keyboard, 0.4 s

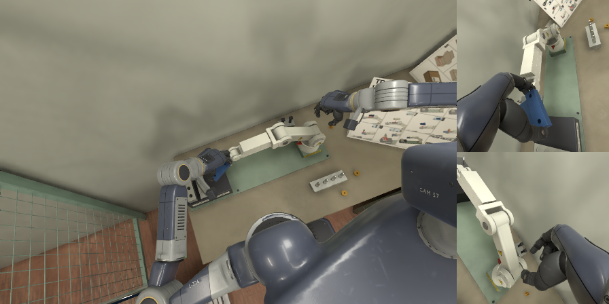R 248 702 414, 0 100 0, -71 0 71, 21, tips 15 22 124, 15 72 126, 7 43 74, -10 40 66, -22 39 60. L -127 743 255, -2 100 1, -66 0 -75, 72, tips 15 -6 125, 23 -94 127, 6 -93 125, -10 -43 56, -22 -42 50. Base. Camera 1065, -12 91 40, 99 13 0

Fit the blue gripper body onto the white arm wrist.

R> x1 L> d2 r5 w25 q16 x15
